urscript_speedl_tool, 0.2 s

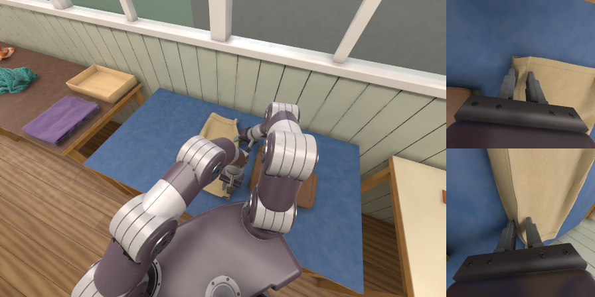R 82 757 562, -49 81 32, -84 -54 6, 24. L 21 755 285, -15 97 -16, -91 -8 40, 26. Base. Head -25 56. Camera 1587, 0 83 56, 100 0 0

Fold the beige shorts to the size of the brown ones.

speedl(in_tool([-0.006, -0.033, -0.022, 0.00, 0.00, 0.00]), a=5) # right
rq_move(189) # right
speedl(in_tool([0.001, -0.036, -0.004, 0.21, 0.09, 0.05]), a=5) # left
rq_move(186) # left
set_base([0.000, 0.000, 0.00])
set_head([0.00, 0.00])
